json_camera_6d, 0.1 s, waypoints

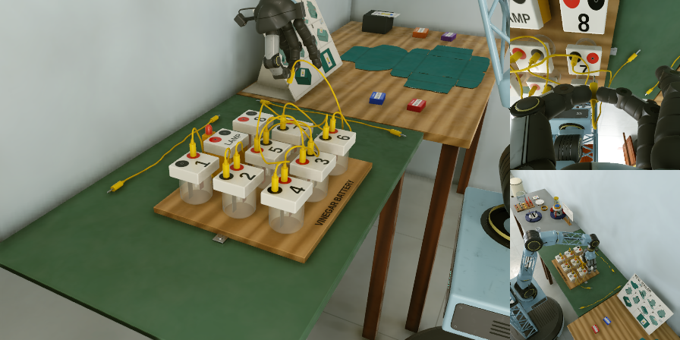R 77 -217 1156, 22 89 39, 46 -45 76, 5, tips 0 -17 158, 30 95 176, 0 12 160, -30 95 176. Base. Camera 598, 0 -87 -50
{"arm": {"position": [0.077, -0.217, 1.156], "rotation": [-0.858, -0.011, 0.514, 0.463, -0.450, 0.763], "gripper": 0.005, "thumb": [0.000, -0.017, 0.158], "index": [0.030, 0.095, 0.176], "middle": [0.000, 0.012, 0.160], "ring": [-0.030, 0.095, 0.176]}, "base": [0.000, 0.000, 0.000]}

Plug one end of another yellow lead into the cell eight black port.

{"arm": {"position": [0.025, -0.222, 1.184], "rotation": [-0.821, 0.113, 0.559, 0.461, -0.445, 0.768], "gripper": 0.000, "thumb": [0.000, -0.008, 0.154], "index": [0.030, 0.095, 0.176], "middle": [0.000, -0.002, 0.153], "ring": [-0.030, 0.096, 0.176]}, "base": [0.000, 0.000, 0.000]}
